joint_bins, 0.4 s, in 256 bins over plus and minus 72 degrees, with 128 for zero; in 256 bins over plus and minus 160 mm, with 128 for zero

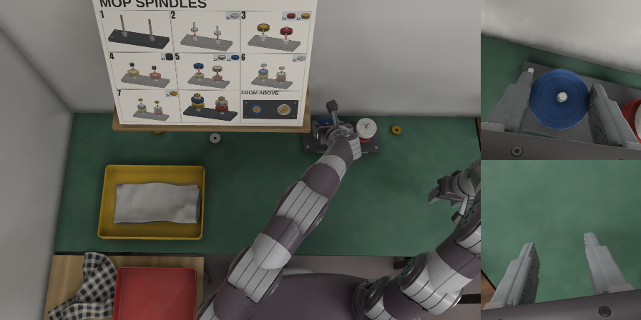R joints 42 19 4 117 0 40 -26, 318 -420 131, -1 0 -100, 26 96 0, 49. L joints -41 46 14 69 -50 31 -100, 575 -143 96, 61 0 -79, -1 -100 0, 59. Torso joints 635. Base. Camera 79 144 1287, 32 -2 -95, -8 -100 -1

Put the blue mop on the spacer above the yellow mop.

128 128 128 128 128 128 128 134 128 128 128 128 128 128 128 211 128 128 128 128
